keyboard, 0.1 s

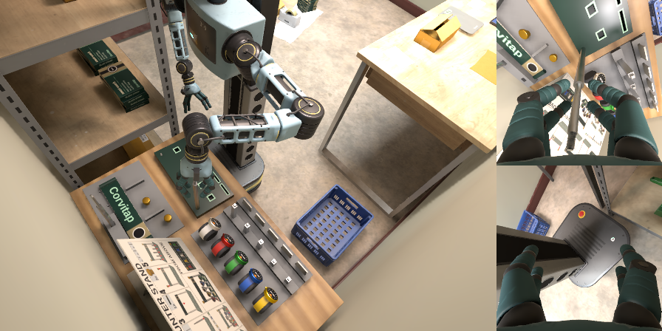R -155 1289 1140, 30 79 -53, -88 45 16, 112, tips 19 -66 131, 19 66 131, -19 66 131, -19 -66 131. L -79 825 420, -5 97 -22, 99 7 9, 24, tips 18 20 131, 19 -20 131, -19 -20 131, -19 20 131. Base. Camera 1880, 8 85 52, 100 -9 0

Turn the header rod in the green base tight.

L> d4 w1 i1 q11 x9 thumb 0 -5 -1 index 0 8 -1 middle 0 8 -1 ring 0 -8 -1
